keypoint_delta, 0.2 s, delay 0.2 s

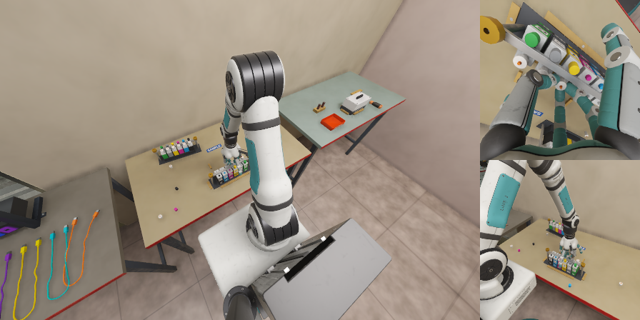R -46 760 528, 0 100 0, -97 0 -23, 11, tips 0 -14 146, 90 -29 145, 9 12 146, -7 10 146, -89 -29 145. Base. Camera 862, 0 82 58, 100 0 0

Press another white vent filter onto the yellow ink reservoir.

R501518498490500497512500503t500522485i500500500m489483488r513483486l500500500 B500500500
